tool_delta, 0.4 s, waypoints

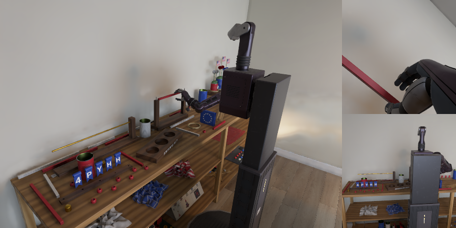R 53 469 1556, -77 24 59, -20 -97 14, 33, tips 13 17 105, 17 62 105, 3 63 106, -10 63 102, -23 64 92. Base. Camera 701, 1 37 93, 100 -3 0

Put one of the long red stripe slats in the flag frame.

R498506532493500500500t500500500r500500500l500500500 B500500500
